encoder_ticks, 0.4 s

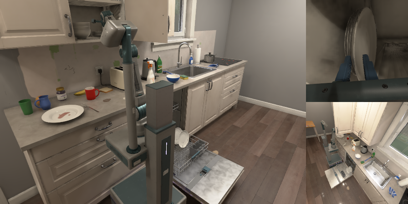R joints -8 6 -15 54 -12 59 -75, 606 -88 1460, 85 -29 -45, 42 -17 89, 22. Torso joints 426. Base. Camera -805 620 1508, 69 -60 -40, -66 -75 -1
1954,2115,1882,2660,1910,2716,1191,22,426,0,0,2048

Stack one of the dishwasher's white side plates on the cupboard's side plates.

1933,2073,1891,2704,1873,2717,1214,23,426,0,0,2048
